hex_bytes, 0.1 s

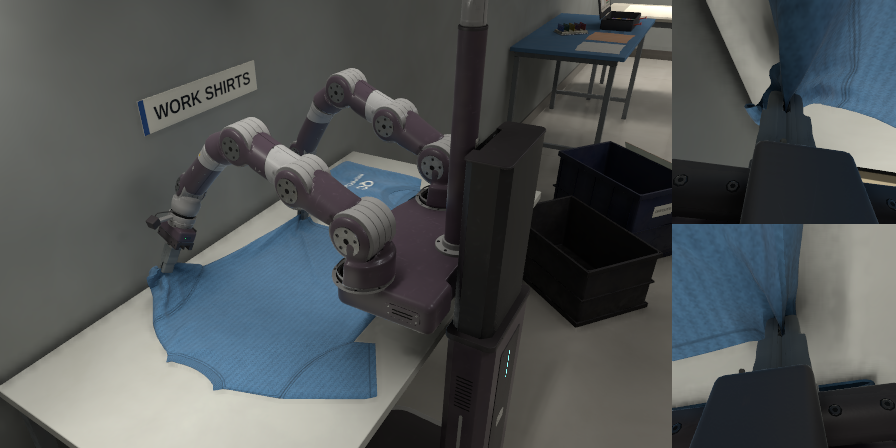R -138 866 1559, -7 100 5, -83 -8 55, 4. L -469 809 1199, -39 89 -23, 66 10 -75, 4. Base. Camera 904, -2 50 86, 100 4 0

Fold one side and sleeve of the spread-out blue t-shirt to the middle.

7FC7E27DC7D87F27FFF1A7E586B7918057F87A3F14800800800
